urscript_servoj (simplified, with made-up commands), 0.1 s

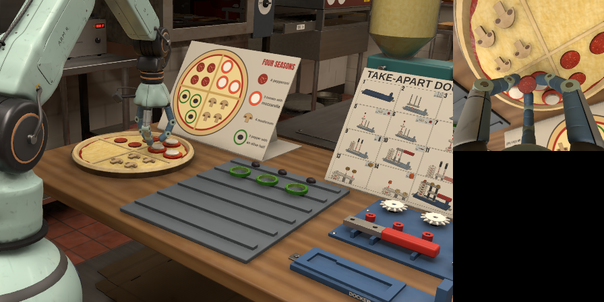R joints -24 33 89 -3 51 -6, 493 225 62, 0 0 -100, 85 53 0, 29, tips 0 -24 146, 19 11 145, -19 12 145. Torso joints 289. Base. Camera -391 -812 500, 71 62 -33, 67 -74 3
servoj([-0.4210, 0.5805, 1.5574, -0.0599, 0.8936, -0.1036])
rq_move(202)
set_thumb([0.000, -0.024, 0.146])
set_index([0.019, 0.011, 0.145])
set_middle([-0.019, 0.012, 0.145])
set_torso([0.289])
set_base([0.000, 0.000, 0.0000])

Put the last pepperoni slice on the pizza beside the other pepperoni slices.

servoj([-0.4837, 0.6781, 1.3755, -0.0612, 0.9731, -0.0970])
rq_move(229)
set_thumb([0.000, -0.017, 0.143])
set_index([0.010, 0.006, 0.141])
set_middle([-0.012, 0.007, 0.142])
